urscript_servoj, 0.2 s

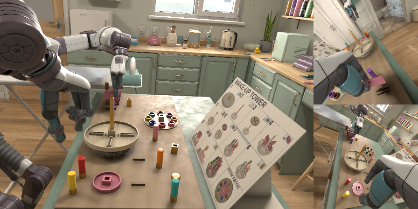R joints 146 73 -89 109 125 -77 -38, 620 -306 1062, 0 0 -100, 22 97 0, 20, tips 21 30 153, 22 86 155, 9 54 93. L joints 111 88 -65 135 111 -59 -21, 503 260 942, 2 -6 -100, -40 91 -6, 0, tips 21 -48 153, 25 -68 155, 9 -55 79. Torso joints 283. Camera 907 -739 1343, -19 90 -39, 97 23 7
servoj([2.5472, 1.2698, -1.5588, 1.9060, 2.1869, -1.3463, -0.6636]) # right
rq_move(213) # right
set_thumb([0.021, 0.030, 0.153]) # right
set_index([0.022, 0.086, 0.155]) # right
set_middle([0.009, 0.054, 0.093]) # right
servoj([1.9414, 1.5280, -1.1287, 2.3604, 1.9380, -1.0378, -0.3656]) # left
rq_move(255) # left
set_thumb([0.021, -0.048, 0.153]) # left
set_index([0.025, -0.068, 0.155]) # left
set_middle([0.009, -0.055, 0.079]) # left
set_torso([0.283])

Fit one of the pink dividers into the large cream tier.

servoj([2.5471, 1.2691, -1.5587, 1.9032, 2.1877, -1.3472, -0.6652]) # right
servoj([2.0621, 1.4287, -1.1586, 2.3316, 1.9219, -1.0937, -0.2507]) # left
set_thumb([0.022, -0.059, 0.150]) # left
set_index([0.027, -0.057, 0.152]) # left
set_middle([0.009, -0.055, 0.080]) # left
